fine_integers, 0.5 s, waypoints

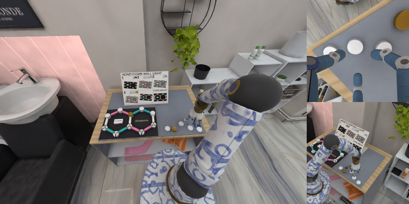R 402 -171 88, 0 0 -100, 87 50 0, 52, tips 0 -34 147, 30 17 146, -30 17 147. Base. Head -4 47. Camera 16 144 749, 68 -5 -73, -7 -100 0
40200,-17062,8762,15673,27208,-27,5221,0,-3360,14666,2969,1726,14633,-2981,1710,14663,0,0,0,-711,8227

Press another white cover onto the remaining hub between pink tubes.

40368,-16969,8699,15676,27224,-61,5206,0,-3382,14608,3004,1740,14631,-2941,1733,14600,-1191,-297,0,-733,8228
